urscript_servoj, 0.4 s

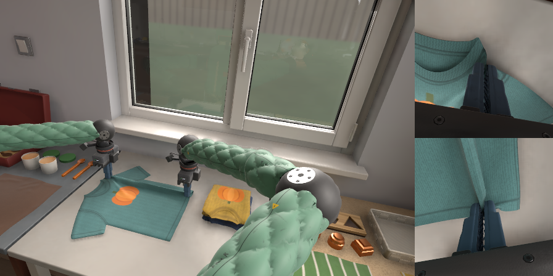R joints 112 36 -121 90 -72 73 -41, 870 -216 32, 0 0 -100, 100 -5 0, 4. L joints 94 33 -95 86 93 -87 -40, 887 134 31, 0 0 -100, 100 -5 0, 3. Torso joints 466. Base. Camera 104 -405 686, 88 15 -46, 20 -98 7
servoj([1.9477, 0.6335, -2.1118, 1.5689, -1.2633, 1.2707, -0.7100]) # right
rq_move(246) # right
servoj([1.6460, 0.5774, -1.6580, 1.4985, 1.6258, -1.5250, -0.7048]) # left
rq_move(247) # left
set_torso([0.466])
set_base([0.000, 0.000, 0.0000])

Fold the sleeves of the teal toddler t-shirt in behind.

servoj([1.9836, 0.6277, -2.0917, 1.5404, -1.2291, 1.3232, -0.7344]) # right
rq_move(245) # right
servoj([1.6962, 0.5667, -1.6528, 1.4697, 1.6668, -1.5639, -0.7233]) # left
rq_move(246) # left
